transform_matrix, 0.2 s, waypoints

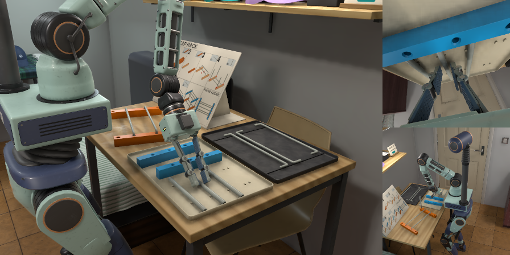R 285 -216 28, -3 -67 -74, 100 -4 0, 24. Base. Camera -189 -873 498, 52 77 -37, 83 -56 0
matrix: 0.029 0.999 -0.032 0.285 0.743 -0.043 -0.668 -0.216 -0.669 -0.004 -0.744 0.028; gripper: 0.024
base: 0.000 0.000 0.000

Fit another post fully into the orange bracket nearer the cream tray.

matrix: 0.029 0.999 -0.032 0.285 0.744 -0.043 -0.667 -0.216 -0.668 -0.005 -0.744 0.028; gripper: 0.000
